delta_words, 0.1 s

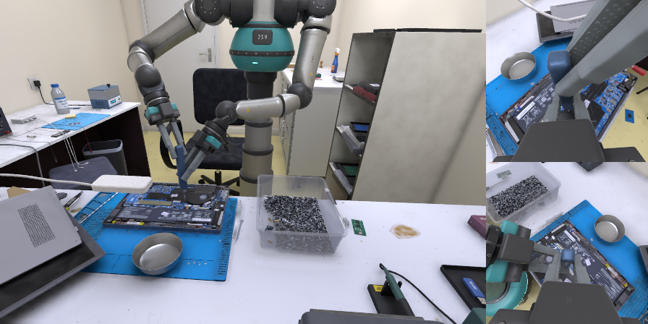R -178 294 619, 38 82 -43, -76 1 -65, 19. L -171 364 617, -55 69 -47, -66 -1 75, 19. Camera 472, 0 46 89, 100 -1 0

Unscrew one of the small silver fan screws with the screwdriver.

R down 5 tipaway 0 close 18 L down 6 tipright 1 close 19
